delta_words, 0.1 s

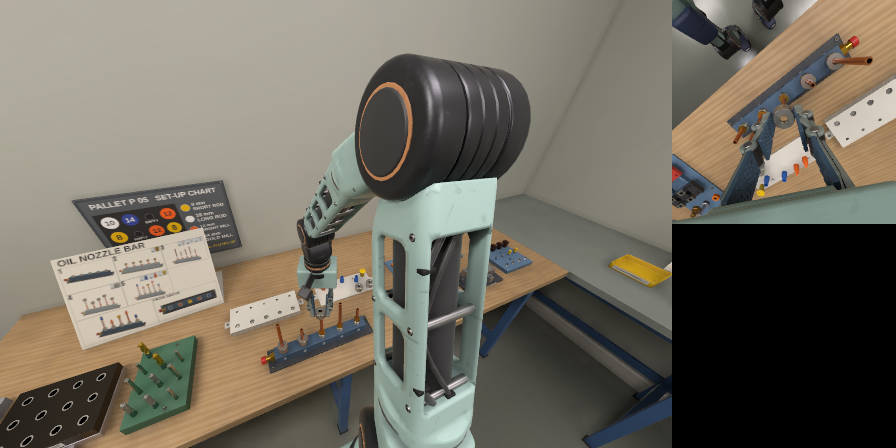R -45 563 403, 0 100 1, -100 0 1, 31. Base. Camera 740, 0 55 83, 100 0 0

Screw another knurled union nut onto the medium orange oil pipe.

R right 1 down 15 tipaway 0 close 31 B500500500
